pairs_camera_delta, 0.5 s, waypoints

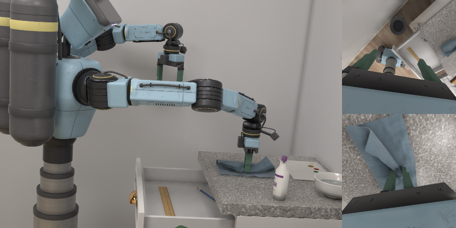R 280 197 1810, -8 97 21, -4 21 -98, 18. L -8 -128 2018, -8 97 21, 66 21 -72, 110. Camera 1380, 8 -97 -21

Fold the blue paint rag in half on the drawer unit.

R: position x=+1 y=-6 z=-42 rotation rx=+0.3 ry=+0.1 rz=-0.3 grip=+2 | L: position x=+0 y=+0 z=-1 rotation rx=+0.1 ry=+0.0 rz=+0.0
